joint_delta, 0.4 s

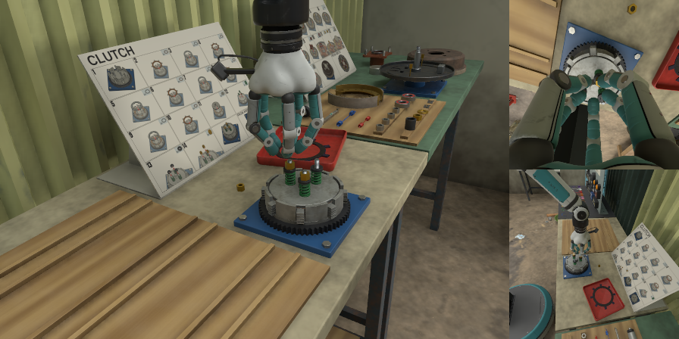R joints 1 36 102 0 42 126, 598 -9 134, 0 0 -100, -61 -79 0, 24, tips 0 -20 147, 20 -6 147, 12 16 146, -13 16 147, -19 -6 146. Torso joints 733. Camera 332 532 398, 46 -76 -45, -87 -49 -6

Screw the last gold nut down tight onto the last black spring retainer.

R525648295503552035499t500500500i500500500m500500500r501500500l500499500
